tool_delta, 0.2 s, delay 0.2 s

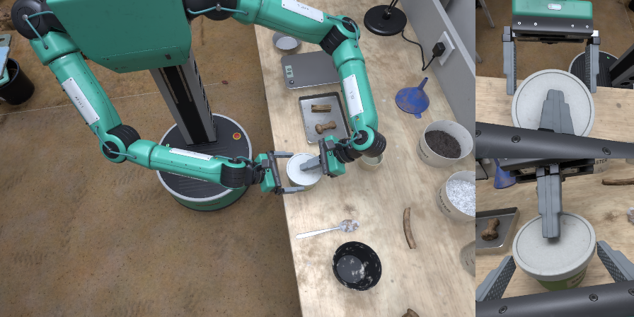R 85 934 399, 88 43 18, 20 0 -98, 110. L 115 910 403, -74 67 -2, -1 1 100, 0. Camera 1010, -9 90 44, 99 10 0

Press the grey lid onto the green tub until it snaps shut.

R496501490500500500500 L491502509499498499500
